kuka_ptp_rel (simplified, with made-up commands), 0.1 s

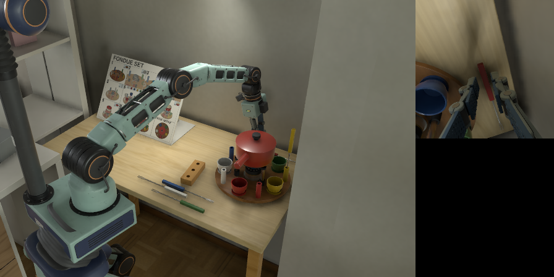R joints -3 66 -14 43 2 65 78, 747 -79 62, 11 -19 -97, 98 17 8, 24. Torso joints 276. Base. Camera -423 -888 997, 61 57 -56, 69 -72 1

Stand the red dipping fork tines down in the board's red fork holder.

PTP_REL {A1 -0.02, A2 -0.04, A3 -0.01, A4 0.06, A5 -0.01, A6 -0.03, A7 0.01}
